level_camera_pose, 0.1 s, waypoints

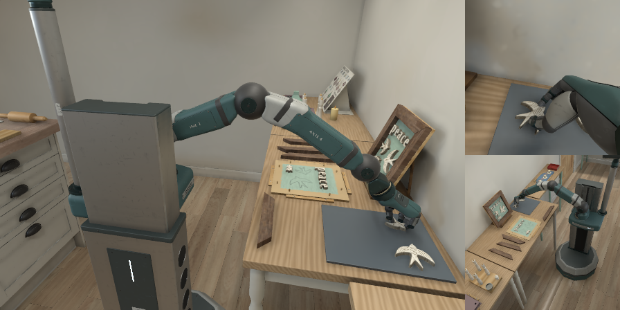R 505 549 698, 22 94 28, 79 0 -61, 15, tips 18 24 124, 17 63 125, 6 44 68. Base. Camera 1432, 0 42 91, 100 -1 0
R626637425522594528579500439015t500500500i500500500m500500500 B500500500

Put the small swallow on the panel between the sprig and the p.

R626637425521594528579500439000t498514497i500488496m500500497
